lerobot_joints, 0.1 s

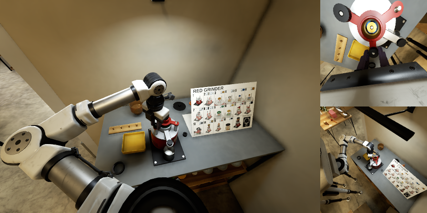R joints -74 94 74 132 75 100 156, 580 47 193, -1 0 -100, -58 -81 0, 26. Torso joints 633. Base. Head 4 44. Camera 252 6 629, 72 5 -69, 6 -100 0
{"j1.pos": -73.6, "j2.pos": 94.4, "j3.pos": 73.6, "j4.pos": 131.5, "j5.pos": 75.4, "j6.pos": 99.8, "j7.pos": 155.8, "grip.pos": 24, "t1.pos": 632.6, "forward.pos": 0.0, "left.pos": 0.0, "turn_left.pos": 0.0, "pan.pos": 3.7, "tilt.pos": 43.6}

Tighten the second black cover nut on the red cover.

{"j1.pos": -73.8, "j2.pos": 94.4, "j3.pos": 73.6, "j4.pos": 131.5, "j5.pos": 75.1, "j6.pos": 99.2, "j7.pos": 153.4, "grip.pos": 34, "t1.pos": 632.6, "forward.pos": 0.1, "left.pos": 0.0, "turn_left.pos": 0.0, "pan.pos": 3.7, "tilt.pos": 43.6}
